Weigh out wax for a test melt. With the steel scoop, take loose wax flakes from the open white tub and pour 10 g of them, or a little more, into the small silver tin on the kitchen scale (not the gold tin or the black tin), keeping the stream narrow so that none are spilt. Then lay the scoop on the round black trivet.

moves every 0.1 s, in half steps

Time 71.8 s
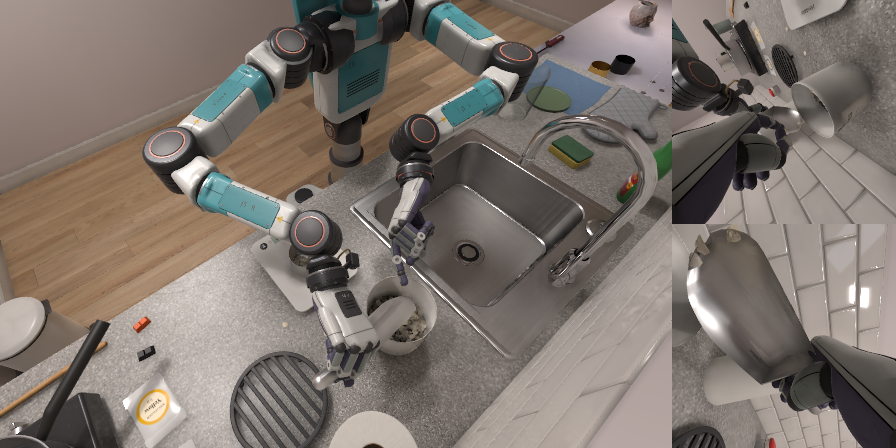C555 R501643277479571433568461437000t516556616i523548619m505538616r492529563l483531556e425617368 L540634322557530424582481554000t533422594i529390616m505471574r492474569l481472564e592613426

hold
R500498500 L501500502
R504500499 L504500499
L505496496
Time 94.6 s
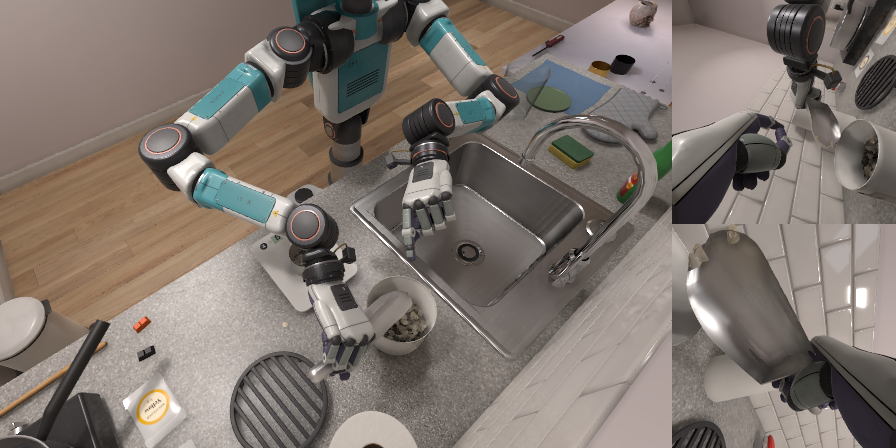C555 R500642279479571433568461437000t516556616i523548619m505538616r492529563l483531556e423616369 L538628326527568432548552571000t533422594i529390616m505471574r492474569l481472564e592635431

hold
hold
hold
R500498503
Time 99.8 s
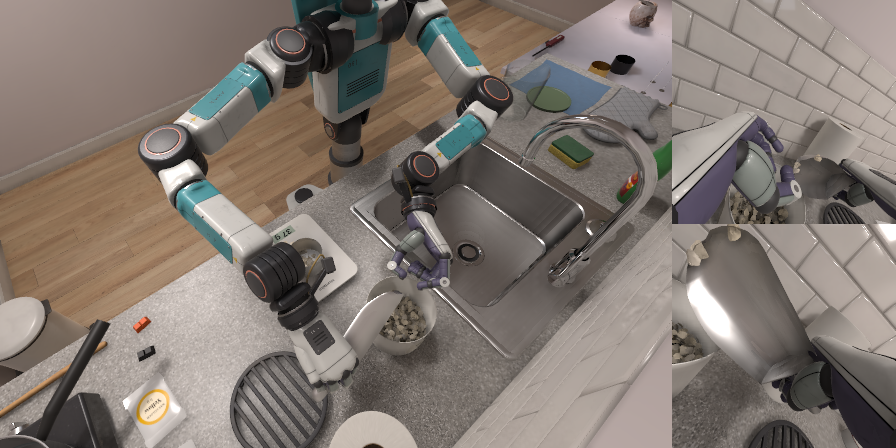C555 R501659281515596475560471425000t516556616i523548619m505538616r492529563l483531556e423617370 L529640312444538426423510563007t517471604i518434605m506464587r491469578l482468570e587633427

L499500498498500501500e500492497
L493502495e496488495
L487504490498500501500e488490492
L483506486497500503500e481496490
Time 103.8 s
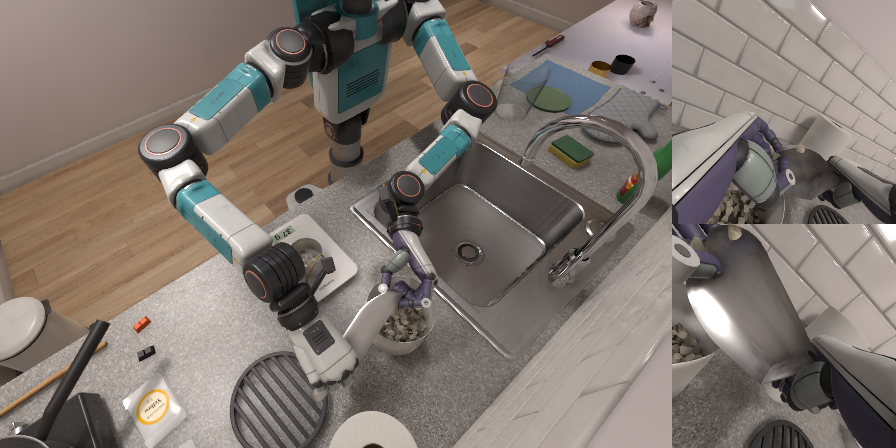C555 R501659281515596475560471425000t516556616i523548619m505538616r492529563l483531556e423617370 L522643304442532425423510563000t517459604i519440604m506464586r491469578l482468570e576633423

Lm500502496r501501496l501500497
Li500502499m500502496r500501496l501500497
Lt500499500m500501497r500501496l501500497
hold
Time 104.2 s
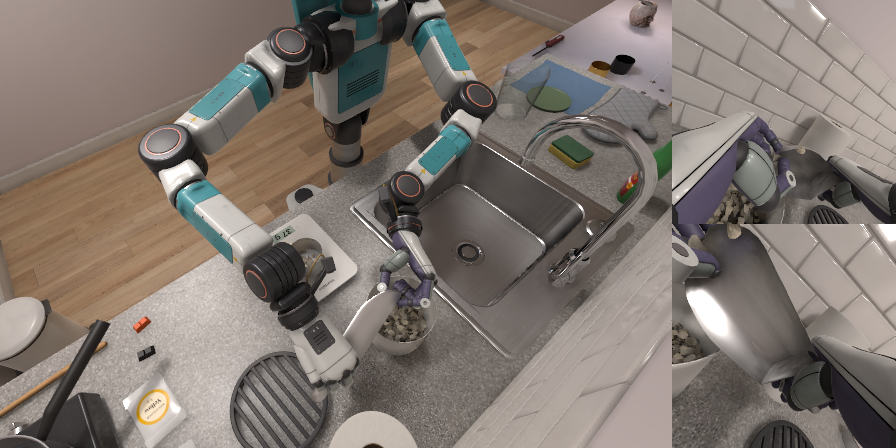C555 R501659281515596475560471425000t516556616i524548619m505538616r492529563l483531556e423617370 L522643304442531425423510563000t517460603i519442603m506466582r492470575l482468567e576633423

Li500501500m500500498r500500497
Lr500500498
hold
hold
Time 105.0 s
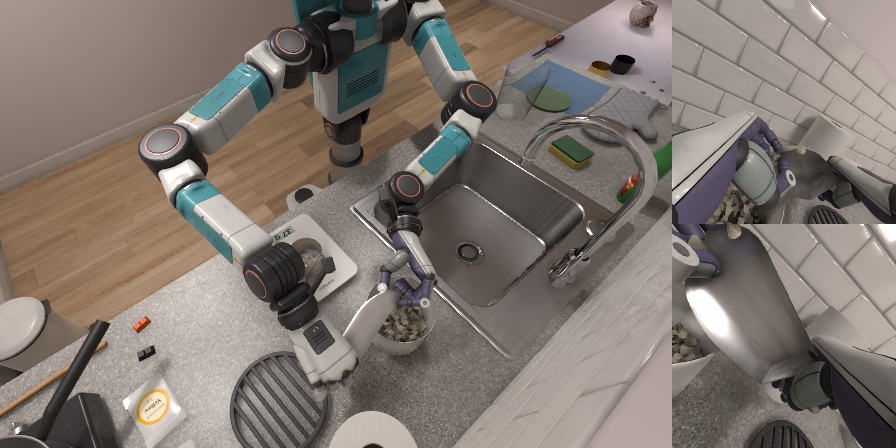C555 R501659281515596475560471425000t516556616i524548619m505538616r492529563l483531556e422617370 L522643304442531425423510563000t517460603i519442603m506466580r492470572l482468565e576633423

hold
hold
L500498503
R500498500
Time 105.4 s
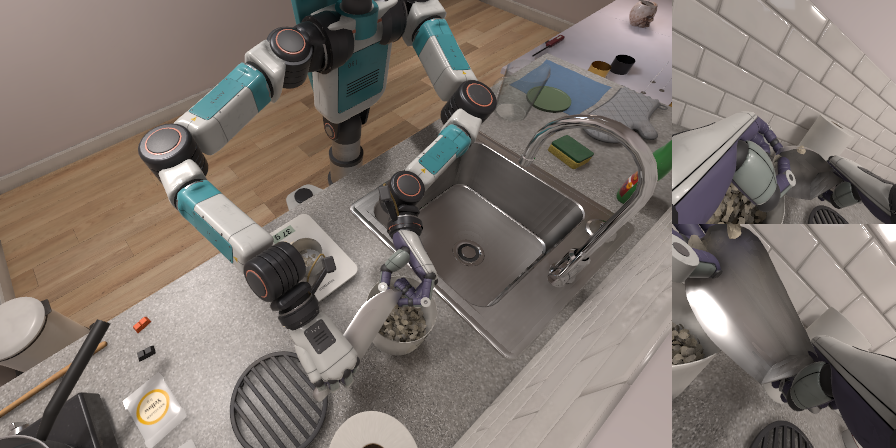C555 R501659281515596475560471425000t516556616i524548619m505538616r492529563l483531556e423617369 L522643305443531424423510563000t517460603i519442603m506466580r492470572l482468565e576633423

R497498500
L498498501
hold
hold
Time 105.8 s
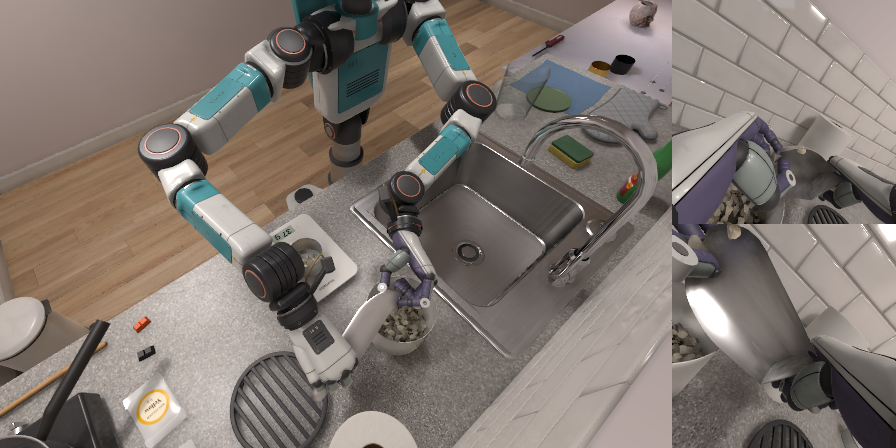C555 R501659281515596475560471425000t516556616i524548619m505538616r492529563l483531556e422617370 L521643304442531425423510563000t517460603i519442604m506466580r492470572l482468565e576633423

hold
R503498500
hold
R501498502
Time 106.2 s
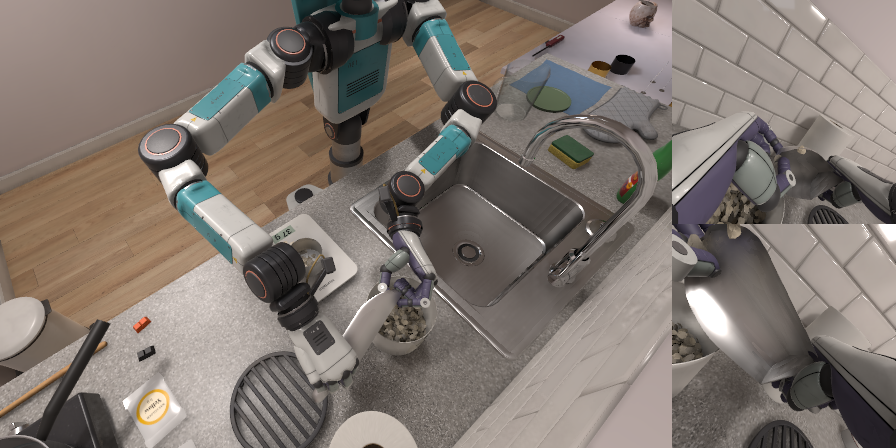C555 R501659280515596475560471425000t516556616i524548619m505538616r492529563l483531556e423617369 L522643304442532425423510563000t517460603i519442604m506466580r492470572l482468565e576633423

hold
hold
hold
hold
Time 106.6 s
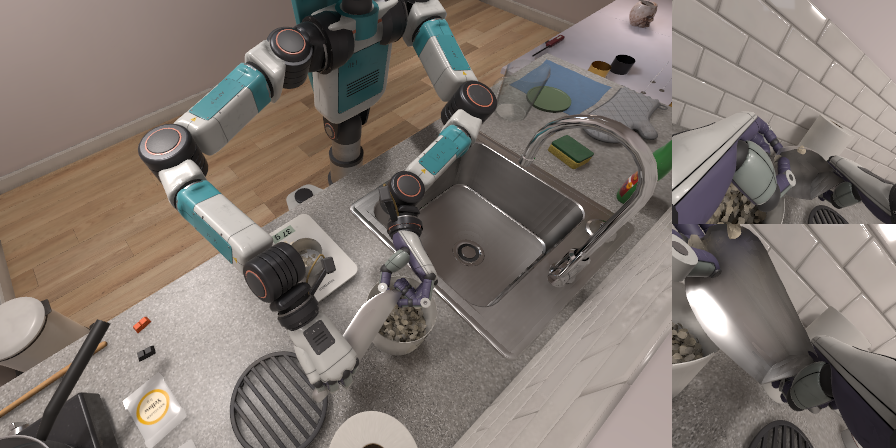C555 R501659281515596475560471425000t516556616i524548619m505538616r492529563l483531556e423617369 L522643304442531425423510563000t517460603i519442604m506466580r492470572l482468565e576633423

hold
hold
hold
hold
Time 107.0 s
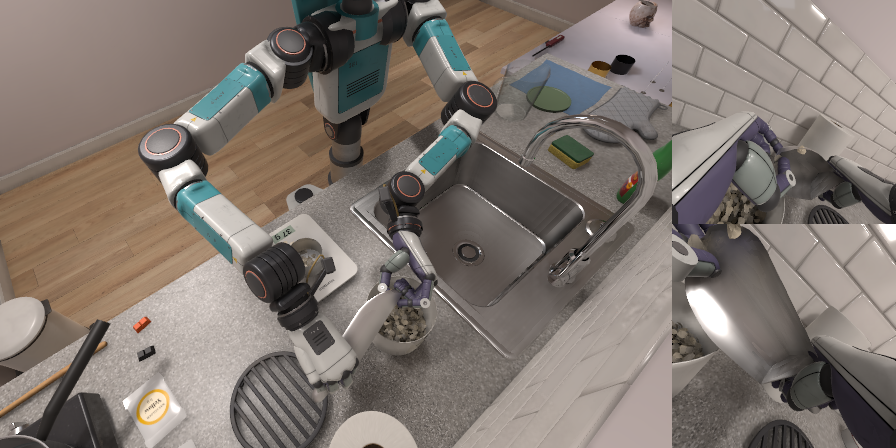C555 R501659281515596475560471425000t516556616i524548619m505538616r492529563l483531556e422617370 L521643304442532425423510563000t517460603i519442604m506466580r492470572l482468565e576633423

hold
R501498502 L503500500
R503498500i493480489 L503500500
L501498502
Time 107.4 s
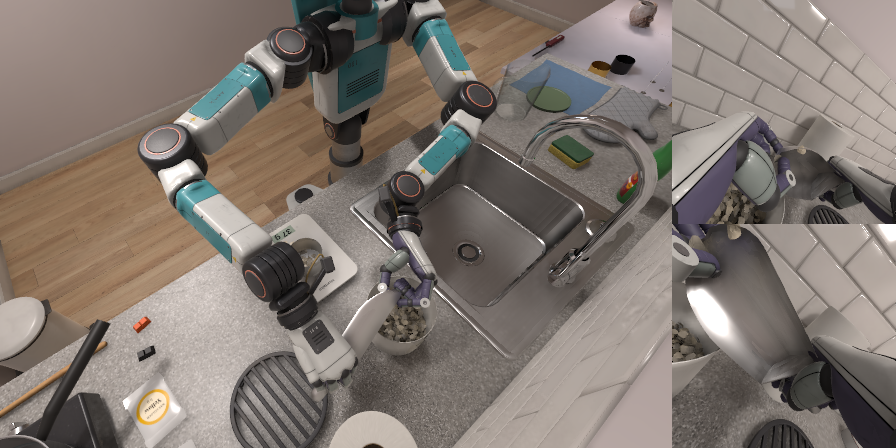C555 R501659281515596475560471425000t516556616i524548619m505538616r492529563l483531556e422617370 L522643304442532425423510563000t517460603i519442604m506466580r492470572l482468565e576634423

hold
hold
L497498503
hold
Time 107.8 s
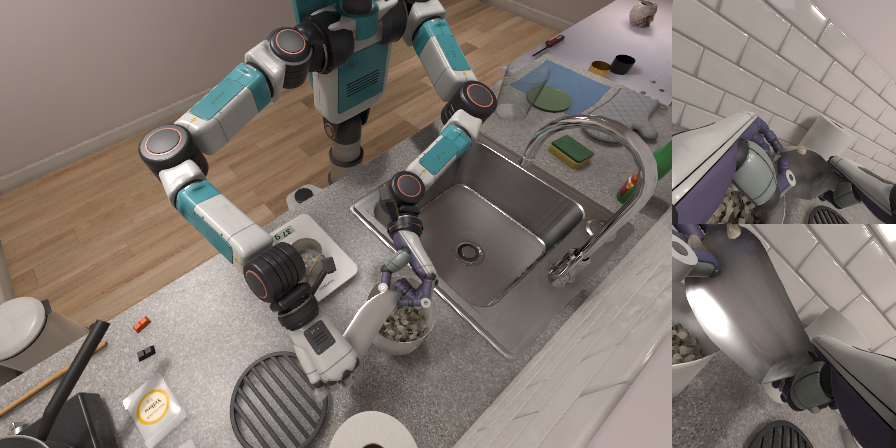C555 R501659281514596475560471425000t516556616i523548619m505538616r492529563l483531556e423617370 L522643304443532424423510563000t517460603i519442604m506466580r492470572l482468565e576633423

hold
L500500500
hold
R501498502
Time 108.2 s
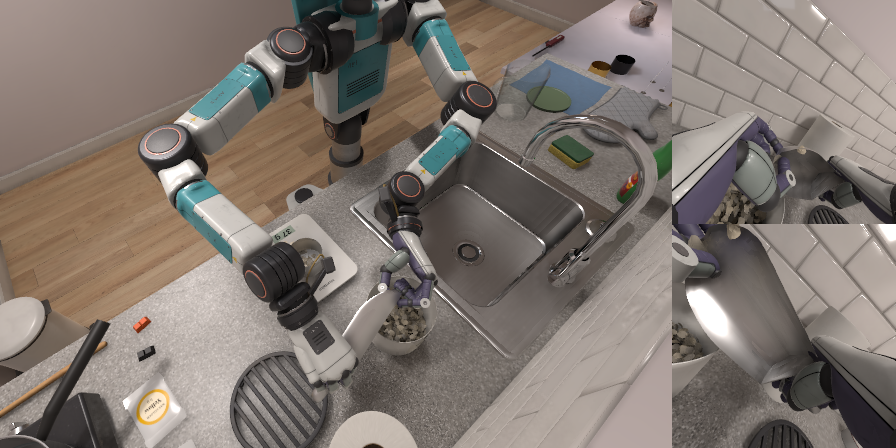C555 R501659281515596475560471425000t516556616i523548619m505538616r492529563l483531556e422617370 L522643304442531425423510563000t517460603i519442603m506466580r492470572l482468565e576634423

hold
hold
hold
hold
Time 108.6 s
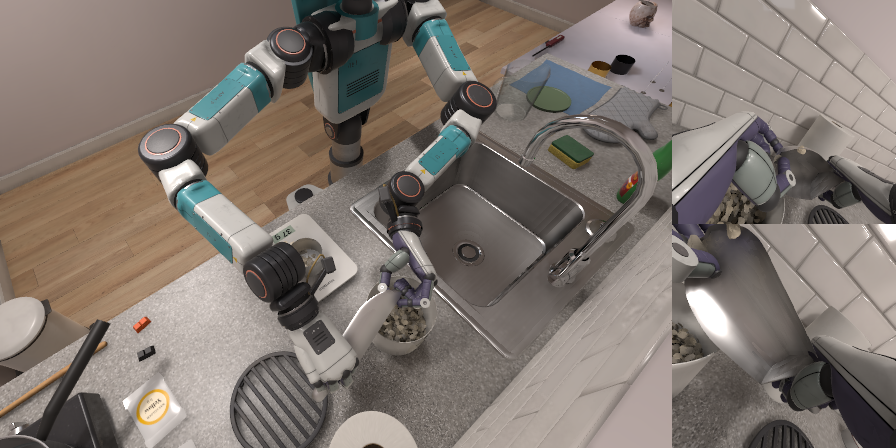C555 R501659281515596475560471425000t516556616i523548619m505538616r492529563l483531556e423617370 L522643304442531425423510563000t517460603i519442603m506466580r492470572l482468565e576634423

L501498502
L503498503
L502498506m500500501
R498498501 L505500509r499500500l501500501
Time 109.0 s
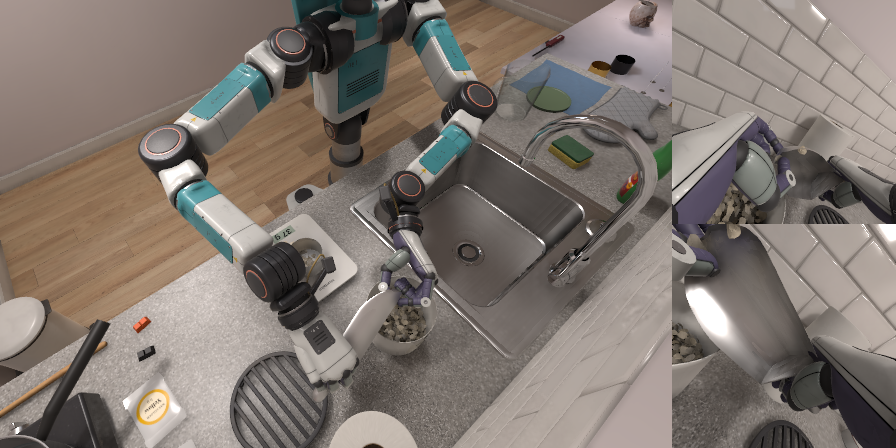C555 R501659281515596475560471425000t516556616i523548619m505538616r492529563l483531556e423617370 L522643305442532425423510563000t517460603i519442603m506466580r492470572l482468565e577634423

L508500509e512498505
L506500508m500500501r500500501e512496505
L505498509l501500501e512500505
L508500509m500500501e514502507
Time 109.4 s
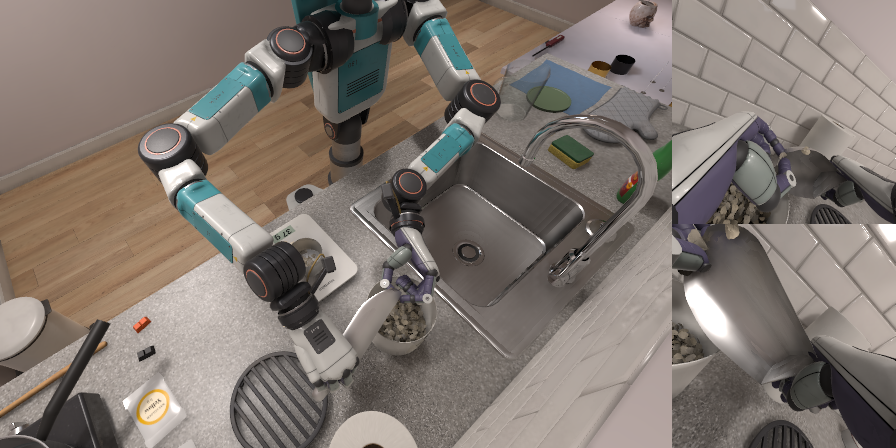C555 R501659281514596475560471425000t516556616i523548619m505538616r492529563l483531556e422617370 L523643306442531425423510563000t518461604i519442603m506466581r492470573l482469566e579634424

L509498511l501500501
L509498511
L508500509
L506500508
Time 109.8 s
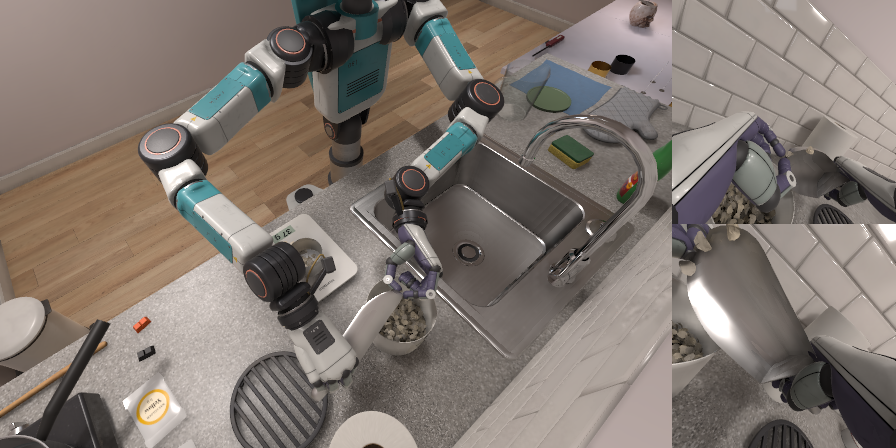C555 R501659281514596475560471425000t516556616i523548619m505538616r492529563l483531556e423617370 L525643308442531425423510563000t518461604i519442603m506466582r492470574l482469566e581634425

L506500508m500500501l500500501
L505498509
L502498506
Lt500502501m500498504r499499504l500499504
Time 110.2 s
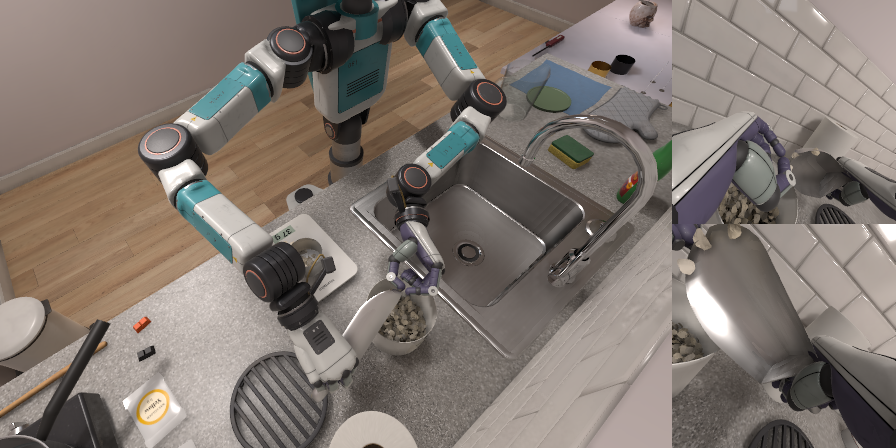C555 R501659281514596475560471425000t516556616i523548619m505538616r492529563l483531556e422617370 L526643310443531424423510563000t517460603i519443603m507466582r492470574l482469566e583635426

Lt500499501i500503500m500498504
Rt513526478m499494497 L501498502t500505501i499497501l500499502
R498492501497500503500i493480488 L502492506t500508501i499493501l501499502
R497486500494500505500 L506486510t500508501i499493501
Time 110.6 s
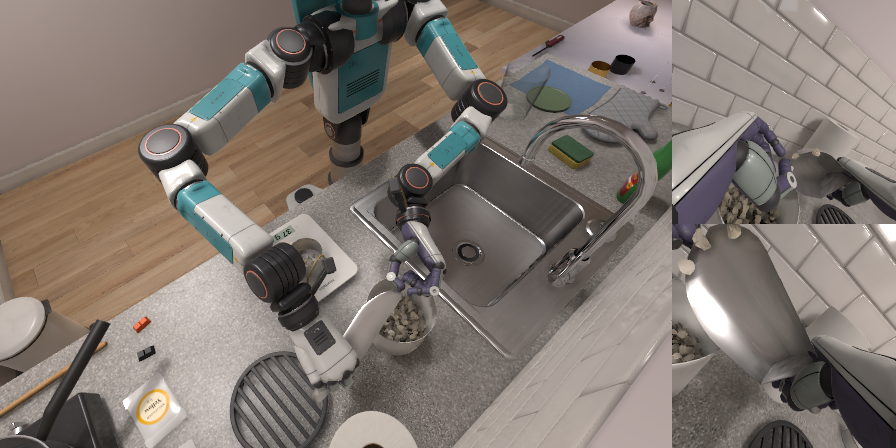C555 R501659280514596474560471426000t516556616i523548619m505538616r492529563l483531556e423617370 L526643310443532424423510563000t517463604i519440604m507464586r491469578l482468570e584635426

R497476497488500507500m499494496 L506478510
R496472495483500511500 L502474509t500501499
R495466497483500514500 L494468505500498500500t500500499
R496464498482500515500 L488464502e495480491
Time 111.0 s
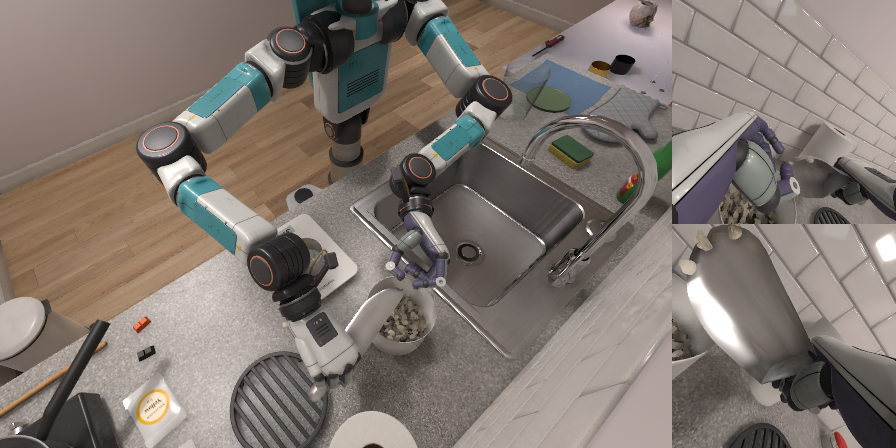C555 R500653279506593464563468429000t516556616i523547619m505538616r492529563l483531556e422616370 L527637312443531424423510562002t517468604i518437605m507464586r491469579l482468570e585632427

R499466498482500513500 L487464500497496500500e492480491
R500472500485500510500 L490470501e494482492
R500478500489500509500 L492476499
R503486500494500505500 L496484501
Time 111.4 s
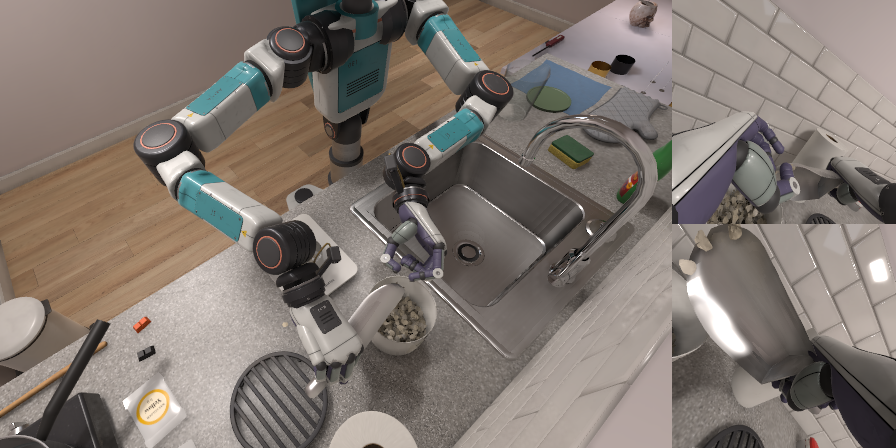C555 R499647278498588453566466433000t516556616i523547619m505538616r492529563l483531556e422615370 L524631311444531423422511561002t517468604i518437605m507464586r491469579l482468570e584628425

R504494502
hold
L500498500
R498498501500500500500
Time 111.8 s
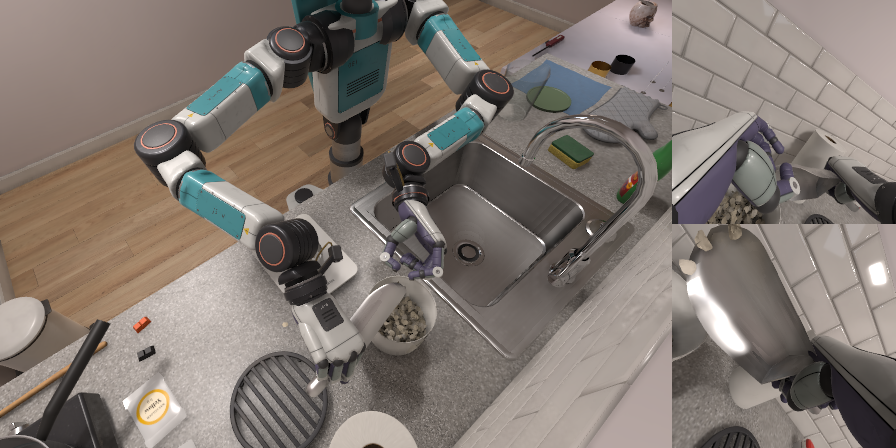C555 R500646278497588452566465433000t516556616i523547619m505538616r492529563l483531556e422615370 L524630311444531423421511561002t517468604i518437605m507464586r491469579l482468570e584628424

hold
hold
R498500501
hold
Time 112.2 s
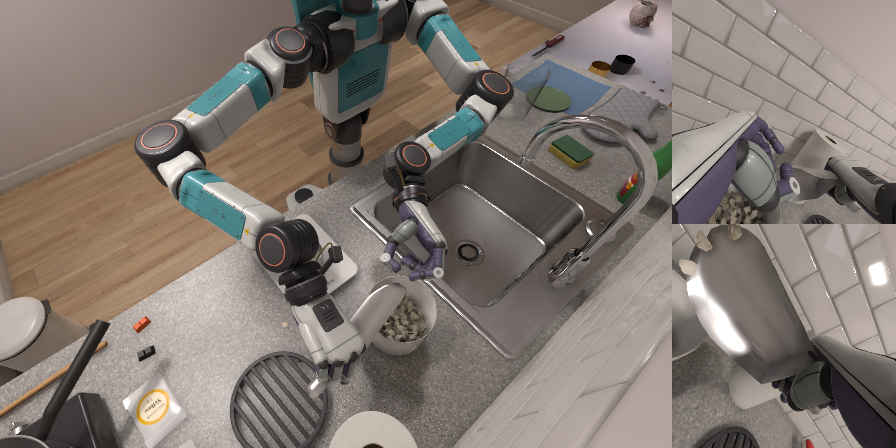C555 R500646278497588452566466433000t516556616i523547619m505538616r492529563l483531556e422615370 L524630311444531423421511561002t517468604i518437605m507464586r491469579l482468570e584628424

L498498504
hold
R503498500
R503498500
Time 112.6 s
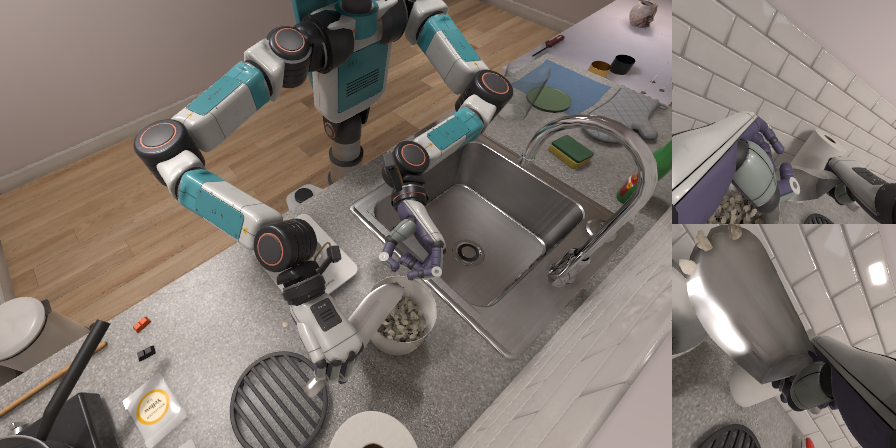C555 R499646278497588452566466433000t516556616i523547619m505538616r492529563l483531556e421615370 L524630311444531423422511561002t517468604i518437605m507464586r491469579l482468570e584628425

L496498498500498500500
L488498495499496498500
R498498501 L482500491497496497500
R497498503 L475500489496496495500
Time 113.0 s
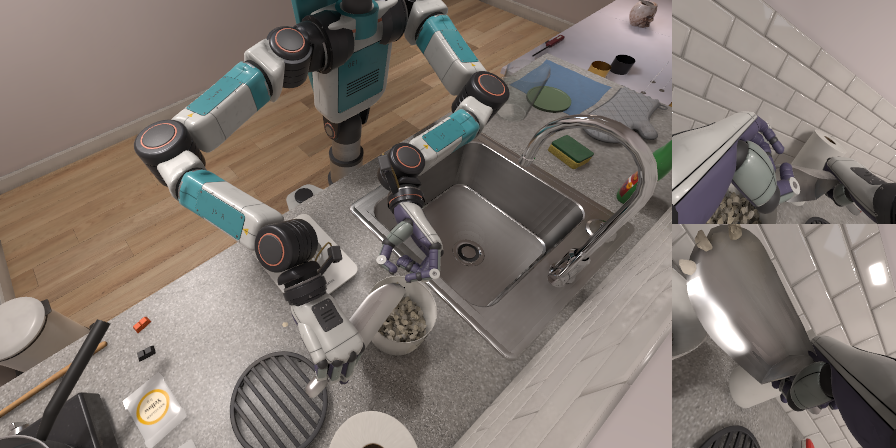C555 R500646278497588452566465433000t516556616i523547619m505538616r492529563l483531556e422615370 L522630310446531421420512559002t517468604i518437605m507464586r491469579l482468570e581628423

L477500488496494495500
R498498501 L480500488497494497500
L487500490497496497500
L496502493
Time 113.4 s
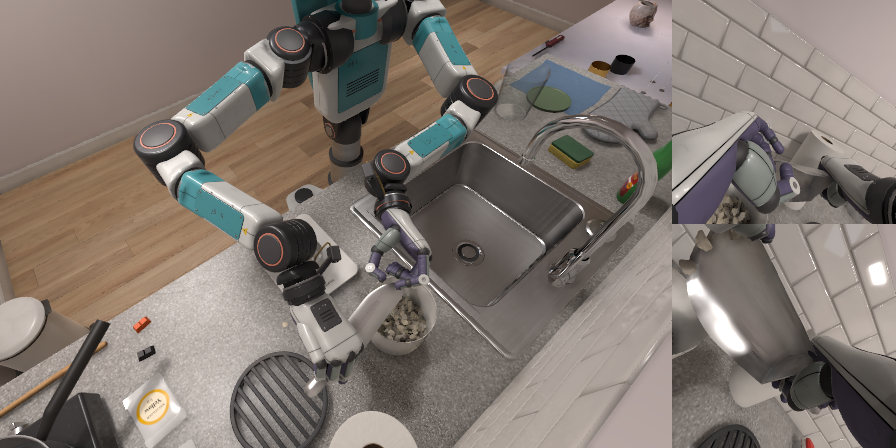C555 R499646278497588452566465433000t516556616i523547619m505538616r492529563l483531556e421615370 L518630307450530419418516556002t517468604i518437605m507464586r491469579l482468570e574629421

L503504495
R501498502 L507504496500498500500
L507504499e504494499
L506504500e506496500
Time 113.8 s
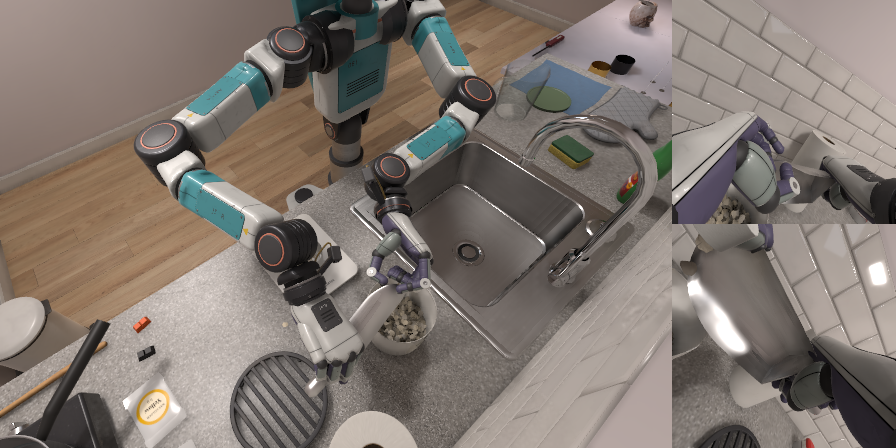C555 R499646278497588452566466433000t516556616i523548619m505538616r492529563l483531556e422615370 L519631306451530418418516555003t517468604i518437605m507464586r491469579l482468570e574629421

L507504502
L507504502
L507506502
L507506502
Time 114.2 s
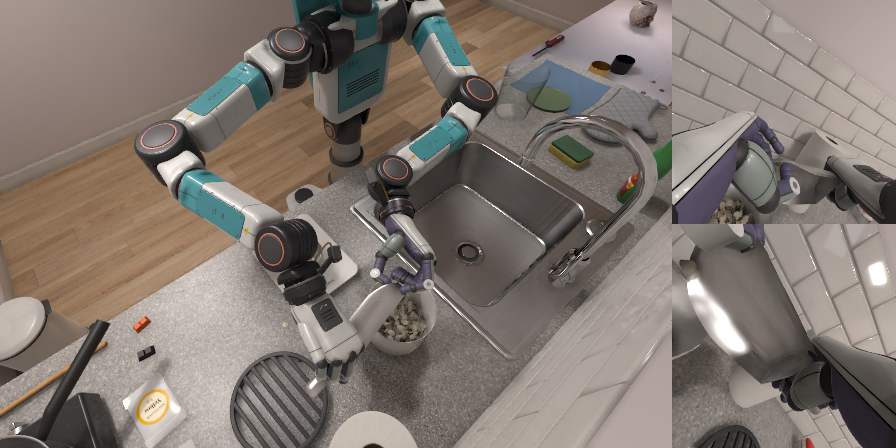C555 R499646278497588452566465433000t516556616i523548619m505538616r492529563l483531556e422615370 L521633306451530418418516555003t517468604i518437605m507464586r491469579l482468570e575629421

L505504503
L505504503
L507504502
L507506502
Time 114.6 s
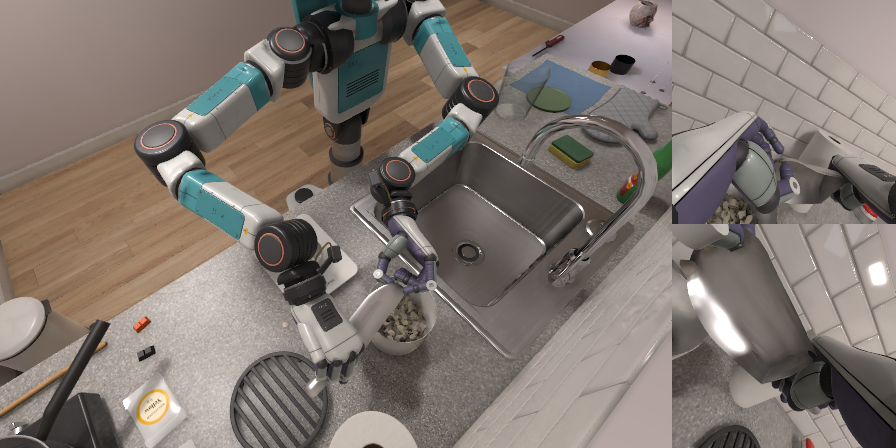C555 R499646278497588452566465433000t516556616i523548619m505538616r492529563l483531556e421615370 L522634306451530418418516555003t517468604i518437605m507464586r491469579l482468570e576630422

L505506503
L505506503
L505506503
R500496503 L504506502
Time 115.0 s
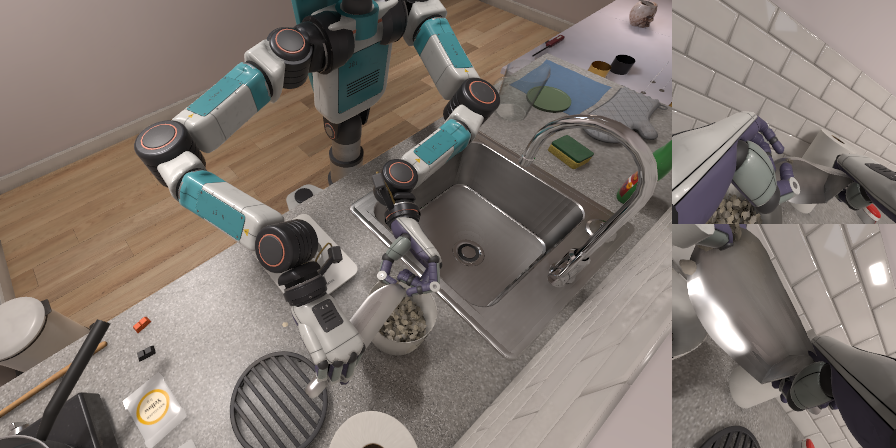C555 R500646278497588452566466433000t516556616i523548619m505538616r492529563l483531556e422615370 L524636307451530418418516555003t517468604i518437605m507464586r491469579l482468570e577632423

L504504502
R497496500 L504506499
Rt513527478 L502506499
R498496501 L500506500
